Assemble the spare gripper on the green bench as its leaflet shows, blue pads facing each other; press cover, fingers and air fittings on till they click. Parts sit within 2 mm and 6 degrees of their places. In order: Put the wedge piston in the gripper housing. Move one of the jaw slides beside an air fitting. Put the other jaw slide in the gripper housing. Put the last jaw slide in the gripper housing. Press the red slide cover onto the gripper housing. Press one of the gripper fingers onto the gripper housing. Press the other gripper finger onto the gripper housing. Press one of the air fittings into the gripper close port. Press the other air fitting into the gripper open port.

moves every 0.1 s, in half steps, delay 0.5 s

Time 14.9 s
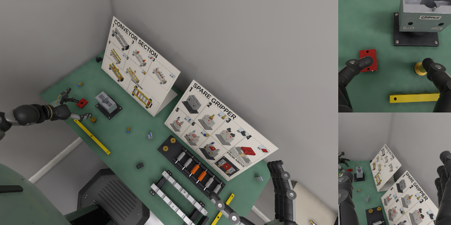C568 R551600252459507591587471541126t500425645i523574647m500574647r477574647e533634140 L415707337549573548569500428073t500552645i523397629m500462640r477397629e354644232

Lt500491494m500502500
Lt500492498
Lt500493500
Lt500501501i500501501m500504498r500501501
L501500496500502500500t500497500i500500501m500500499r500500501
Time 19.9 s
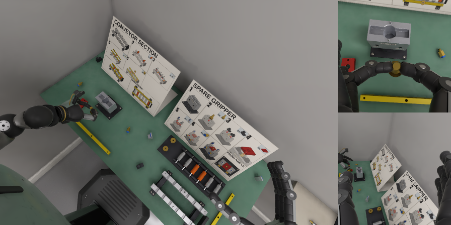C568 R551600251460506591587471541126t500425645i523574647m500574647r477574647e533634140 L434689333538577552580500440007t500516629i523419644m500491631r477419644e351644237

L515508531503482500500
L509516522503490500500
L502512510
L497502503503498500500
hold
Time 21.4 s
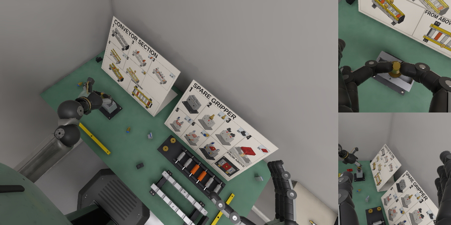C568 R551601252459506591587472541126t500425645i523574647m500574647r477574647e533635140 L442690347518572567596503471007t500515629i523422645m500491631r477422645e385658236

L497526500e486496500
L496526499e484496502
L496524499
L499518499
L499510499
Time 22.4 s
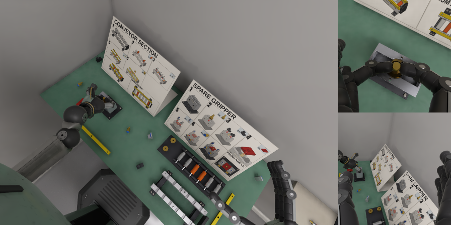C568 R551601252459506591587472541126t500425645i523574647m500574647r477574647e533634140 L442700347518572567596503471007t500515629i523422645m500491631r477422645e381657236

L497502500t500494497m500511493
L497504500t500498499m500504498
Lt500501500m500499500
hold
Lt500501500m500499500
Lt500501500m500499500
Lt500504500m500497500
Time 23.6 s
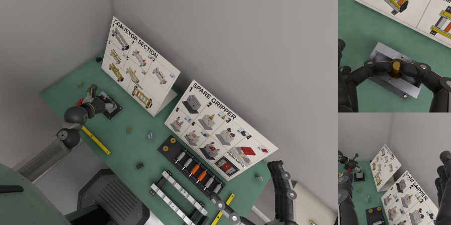C568 R551601251459506591587472541126t500425645i523574647m500574647r477574647e533634140 L442702347518572567596503471010t500517629i523422645m500489631r477422645e381657236

L496486496t500506502m500495500r500493494
L497476506501502501500t500504500
L502472527503504506500t500502500i500499499r500497498
L501474557503516517500i500499499
L496486588502536535500e485526608
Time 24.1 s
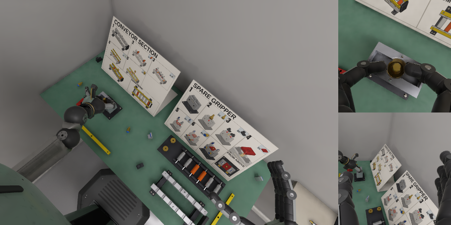C568 R551601251459506591587472541126t500425645i523574647m500574647r477574647e533634140 L442701347518572567596503471024t500523629i523405635m500481631r477405635e381657236

L488494605502552549500i500498498
L476498602498558554500
L466500592495558554500
L457500578492560551500
L450502566488560547500
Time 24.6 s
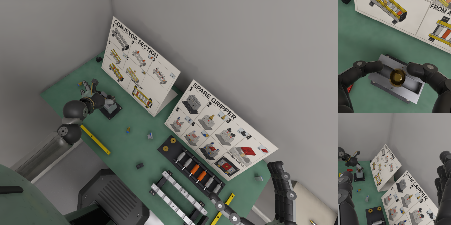C568 R551601251459506591587472541126t500425645i523574647m500574647r477574647e533634140 L442696353517572567593510465032t500526629i523399631m500476631r477397629e382660242

L444506557485560544500
L439508552482560541500
L433510546479562539500
L427512541477562536500
L421514535475560532500
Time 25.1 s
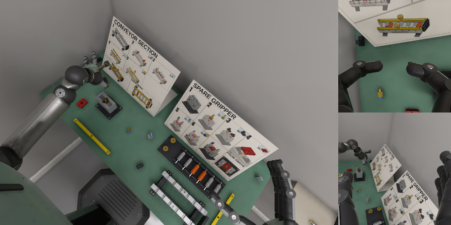C568 R551600252460507591587471541126t500425645i523574647m500574647r477574647e533635140 L435696379512581557548545425032t500526629i523399631m500476631r477397629e383663269

L423516534474556527500
L436520535473550522500
L452520535478538515500
L475516529486522509500
L492508517493512504500
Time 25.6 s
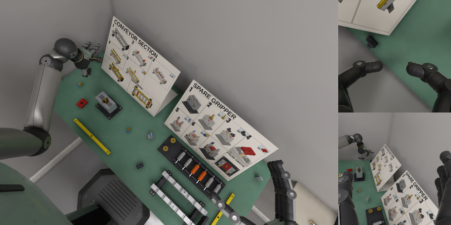C568 R551601252460507591587472541126t500425645i523574647m500574647r477574647e533635140 L418699393506593535480536409032t500526629i523399631m500476631r477397629e400662287

L499502507
L500498500
hold
hold
hold
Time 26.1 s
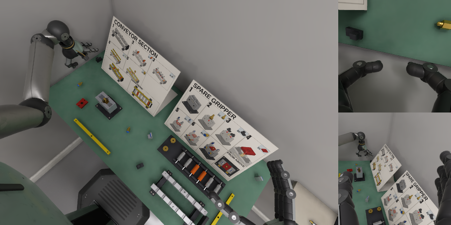C568 R551600252460507591587471541126t500425645i523574647m500574647r477574647e533635140 L404705402499599513439510421032t500526629i523399631m500476631r477397629e398653310

L504502504
L510506510
L520512519
L529518528
L533522529
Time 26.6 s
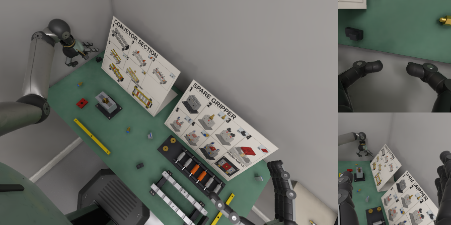C568 R551600252459507591587472541126t500425645i523574647m500574647r477574647e533635140 L404705402499599513439509422032t500526629i523399631m500476631r477397629e398653310

L532520531501500501500
L530520532
L529518533500500500500
L526514531
L522512527
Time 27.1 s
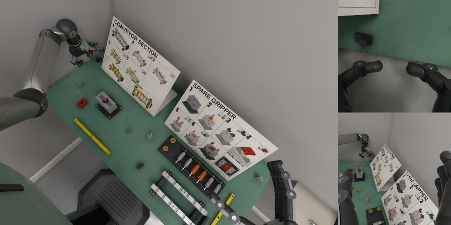C568 R551600252459507591587471541126t500425645i523574647m500574647r477574647e533635140 L409709408499599512439509422032t500526629i523399631m500476631r477397629e396650314

L514508517
L509502508
L503500503
hold
hold
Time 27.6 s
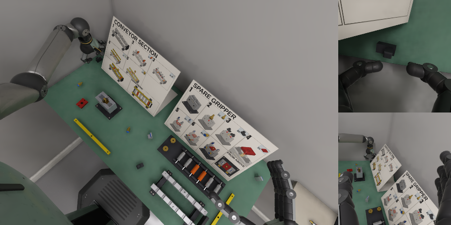C568 R551600252460507591587472541126t500425645i523574647m500574647r477574647e533635140 L418715418498599512439508421032t500526629i523399631m500476631r477397629e398640327

hold
hold
hold
L501496496
hold
hold
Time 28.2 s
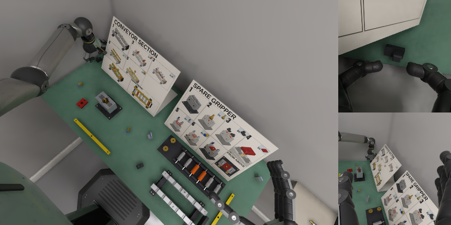C568 R551600252459507591587472541126t500425645i523574647m500574647r477574647e533635140 L419715419498599512439508422032t500526629i523399631m500476631r477397629e399639328

hold
L499510499t500496500i500498498m500504500
L499522499t500495500m500505500
L497524500501498499500m500505500
L497518500t500496500m500505500
L497512497500500500500m500505500
L499506496t500498500m500505500
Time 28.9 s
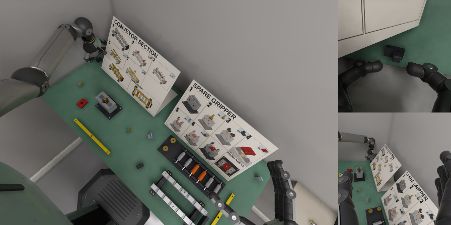C568 R551600252459507591587471541126t500425645i523574647m500574647r477574647e533635140 L420715419498599512439509422032t500526629i523399631m500476631r477397629e399639328

L500502497t500497500m500505500
Lt500496500m500505500
Lt500496500m500505500
Lt500496500m500505500
Lt500500499m500502499
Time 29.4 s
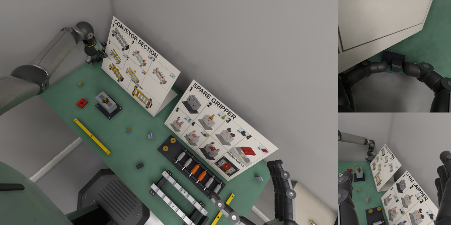C568 R551600252459507591587471541126t500425645i523574647m500574647r477574647e533635140 L420721419498599512439509421020t500520629i523400631m500483631r477397629e399638329

Lt500498498i500499499m500505497r500502501
L499498499t500496497i500503502m500509494r500505504
L499494499t500495497i500506505m500510494r500506505
L497490497t500493497i500507505m500510495r500506505
L494486492i500505504r500506505
L487480479i500504503r500506505
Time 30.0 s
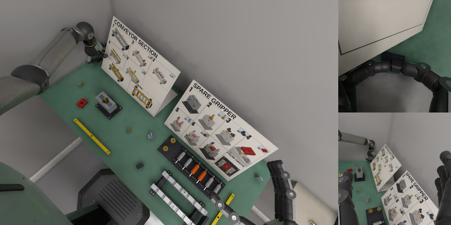C568 R551600252459507591587472541126t500425645i523574647m500574647r477574647e533635140 L420721419498599512439509421011t500517629i523400631m500488631r477397629e400637329

L477474466500498500500i500505503m500510495r500507505
L467474448499492499500i500503502r500507504
L462478433499488499500r500503502
L463484426500482500500i500503501r500504502
L470486421500476500500i500502501r500505503
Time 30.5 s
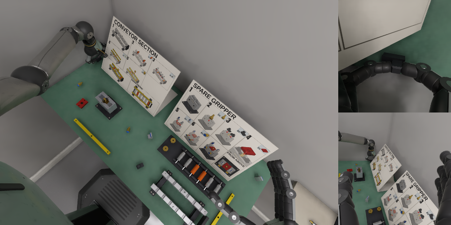C568 R551600252459507591587471541126t500425645i523574647m500574647r477574647e533635140 L419719418498599512439509421009t500516629i523408638m500489630r477406636e398640326

L482490418497470500500i500503501r500504502
L492494417497462500500i500504502r500504502
L507500418499454501500
L521502420500448500500i500505503r500503501
L534506436500448500500
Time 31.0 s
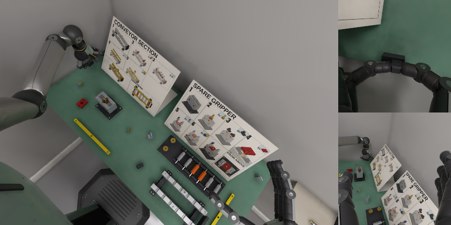C568 R550600252459507591587471541126t500425645i523574647m500574647r477574647e533635140 L410714402498599512448509415009t500516629i523413641m500489631r477413641e396655307

L540512453500452500500i500503501r500503501
L532512473500466500500i500501500r500503501
L520510486499482501500
L507504496500492500500i500502500
L501500499500498500500
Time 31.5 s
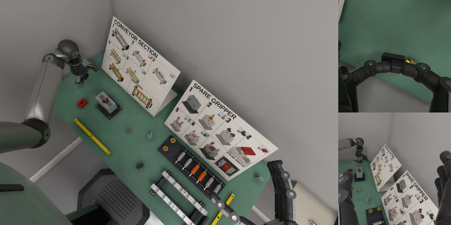C568 R551600252459507591587472541126t500425645i523574647m500574647r477574647e533635140 L410713382494599510482509402009t500516629i523418643m500489631r477418643e398662289

L499498499
hold
hold
hold
L497500500
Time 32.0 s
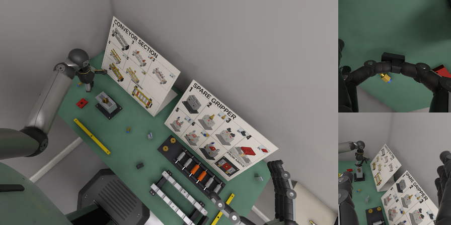C568 R551601252459507591587472541126t500425645i523574647m500574647r477574647e533635140 L418716375490599508510509401009t500516629i523421644m500489631r477422645e397663284

hold
L497498500
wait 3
L497502500500498500500
L497508500500496500500
L499512499497494500500
L499516499497494500500
L500516500
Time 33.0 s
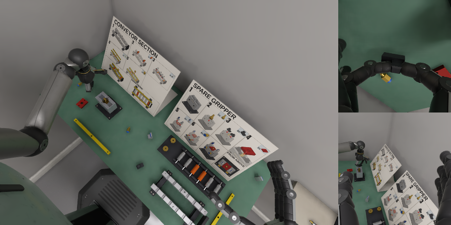C568 R551600252459506591587472541126t500425645i523574647m500574647r477574647e533635140 L418716375490599508510509401009t500516629i523423645m500489631r477422645e397663285

L499514499
hold
hold
hold
L499502499497500500500t500497498m500505497
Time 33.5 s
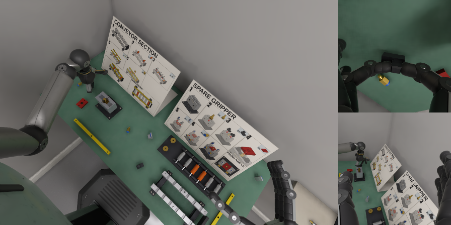C568 R551600252459507591587472541126t500425645i523574647m500574647r477574647e533635140 L418719375490599506514507401009t500516629i523423645m500489631r477422645e397662286

L499504499t500500501m500501500
Lt500501500m500499500
Lt500501500
Lt500501499m500499499
Lt500501499i500498499m500499499r500498499
Lt500505499i500495498m500494499r500496498
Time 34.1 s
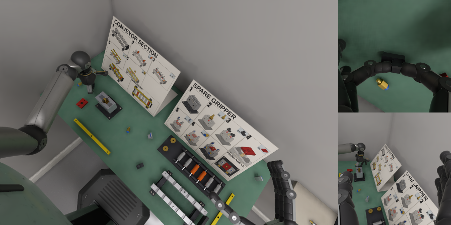C568 R551600252459506591587472541126t500425645i523574647m500574647r477574647e533635140 L418721375490599505514506401010t500516629i523423645m500489631r477422645e397662286

Lt500506500i500488494m500492500r500486492
Lt500505500i500483490r500483490
Lt500502500m500496500
L499498499t500499500i500489493m500499500r500490493
L499488499i500493495r500492494
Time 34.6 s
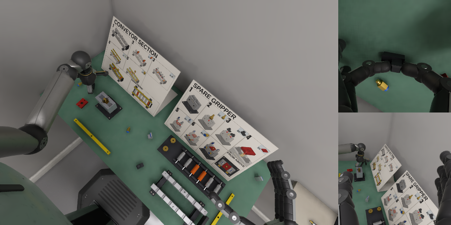C568 R551600252459506591587471541126t500425645i523574647m500574647r477574647e533635140 L418721375490599505514506401014t500518629i523422644m500487631r477421644e396662286

L499472499i500494496
L501454499508500497500i500495496r500495496
L503444497518500493500
L500452494531502485500
L499464496545504479500
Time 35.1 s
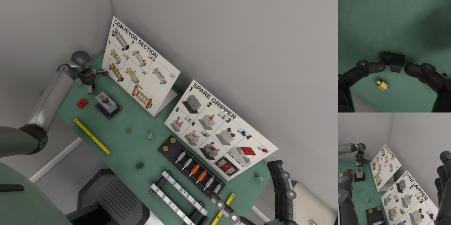C568 R551600252459506591587472541126t500425645i523574647m500574647r477574647e533635140 L418721374490599505514506401025t500523629i523404634m500480631r477403634e397662286

L497470494552504475500
L500470494552504472500e443496406
L501468493550504471500e439488410
L501466493550506471500e452482409
L503462491550506468500e472480409
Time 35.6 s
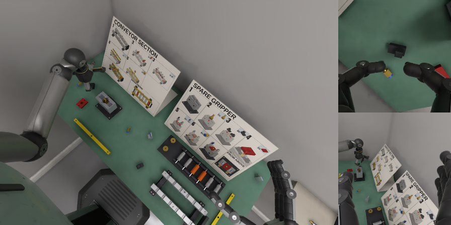C568 R551601252459507591587472541126t500425645i523574647m500574647r477574647e533635140 L418710375496598518514519403024t500522629i523398630m500480631r477398629e397664278

L503456486546506464500e483478417
L504444470539510457500e478474428
L508436455528516454500
L512446439498522459500
L514464430468526469500
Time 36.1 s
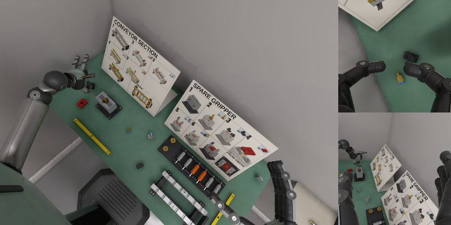C568 R551600252459506591587471541126t500425645i523574647m500574647r477574647e533635140 L419700374519577561520558421024t500521629i523398629m500480631r477397629e383662253

L512484439450524482500
L509498453445522494500
L505504463448520502500
L502506472455518504500
L500506477469512503500e452476576
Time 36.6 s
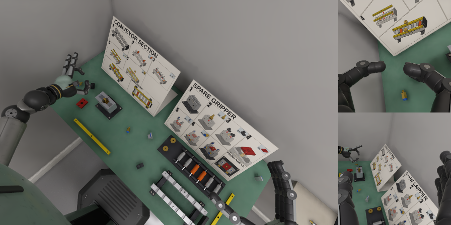C568 R551601251459506591587472541126t500425645i523574647m500574647r477574647e533634140 L423684362552547571536563431024t500521629i523398629m500480631r477397629e369654238

L500504480483506503500e464478540
L500502486493502502500
hold
hold
hold
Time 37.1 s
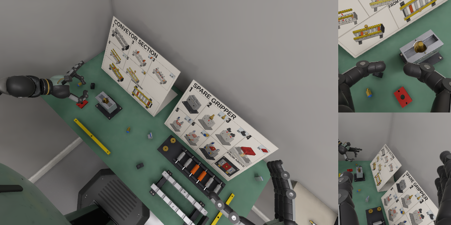C568 R551600252459507591587471541126t500425645i523574647m500574647r477574647e533634140 L426683351564567537525528407024t500521629i523398629m500480631r477397629e351649258

B500500501
B498497510
B495493526
B491489543
B489486555
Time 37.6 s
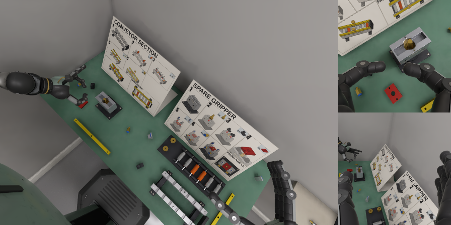C568 R551600251459506591587471541126t500425645i523574647m500574647r477574647e533635140 L426684348564571530522521405024t500521629i523398629m500480631r477397629e346647263

B488484560
B489484559
B491487550
B493491537
B496496518
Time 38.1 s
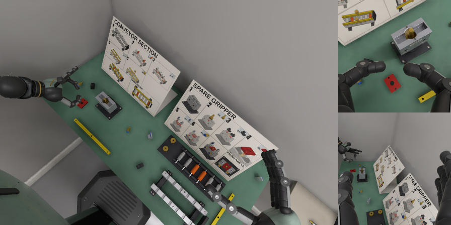C568 R548601258453507588584472547126t500425645i523574647m500574647r477574647e539635145 L417684344561571535529520407024t500521629i523398629m500480631r477397629e344647253

hold
hold
hold
hold
hold
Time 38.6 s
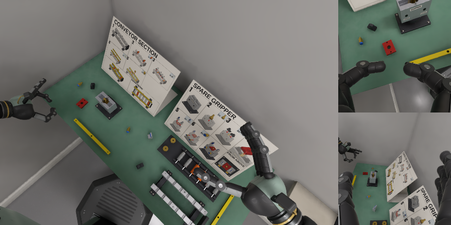C568 R540600270436506576572472563126t500425645i523574647m500574647r477574647e554635159 L394684328553571547548521415024t500521629i523398629m500480631r477397629e341647224

L515500487t500501500m500499500
L535502475497500503500t500504500m500497500
L566504455494500506500
L595506439492500506500
L606506430490498507500
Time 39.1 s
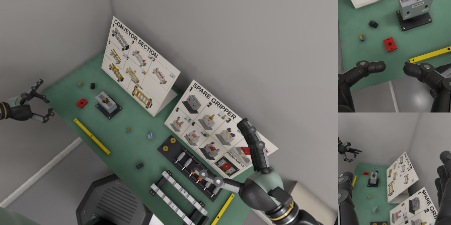C568 R540600271436507576572472563126t500425645i523574647m500574647r477574647e554635159 L393684329553571547548521415024t500521629i523398629m500480631r477397629e340647224

L608506429489498509500m500499500
L606508430489500509500e559530493
L602510432489500509500e571532493
L595510436489500509500e572526489
L585510443490498507500e566514481
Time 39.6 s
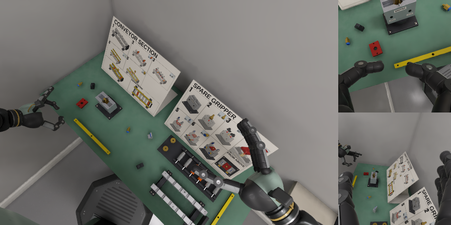C568 R540600270436507576572471563126t500425645i523574647m500574647r477574647e554635158 L410686318550575543547518414030t500525629i523398629m500477631r477397629e348650220

L578510451492500506500e518504493
L569510455492500506500e448496548
L559512457492500506500e421494605
L556516457492500506500e446500634
L568524449492500506500
